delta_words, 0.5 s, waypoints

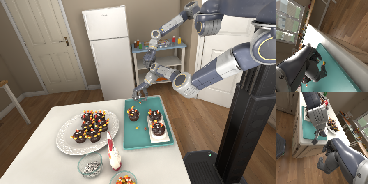R 56 427 1003, 0 100 0, -54 0 -84, 9, tips 18 30 107, 18 64 108, 6 43 74, -10 41 66, -22 39 60. L -41 562 802, -6 91 -41, 99 0 -15, 9, tips 18 -30 106, 18 -64 108, 7 -43 74, -10 -40 66, -22 -39 60. Base. Camera 575, -5 52 86, 100 10 0

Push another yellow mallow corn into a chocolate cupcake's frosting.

R away 1 open 1t500499500i500500501m500500500r500500500l500500500 L left 3 down 9 tipaway 0 close 8t500495500i501506500m500500500r500500500l500500500 B500500500
